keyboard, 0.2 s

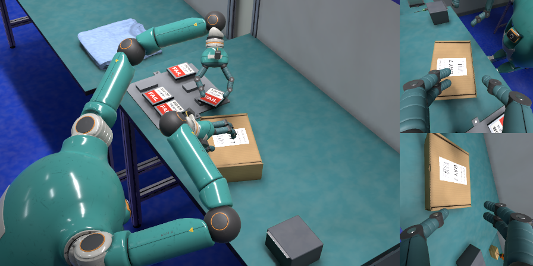R 82 1141 1215, 59 67 45, 71 -70 11, 64, tips 0 -42 146, 12 40 147, -12 39 147. L 67 1133 1434, 1 73 -68, -100 -3 -4, 57, tips 0 38 145, 12 -36 147, -12 -36 147. Base. Camera 1327, 1 67 74, 100 -2 0

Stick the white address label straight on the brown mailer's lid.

esc
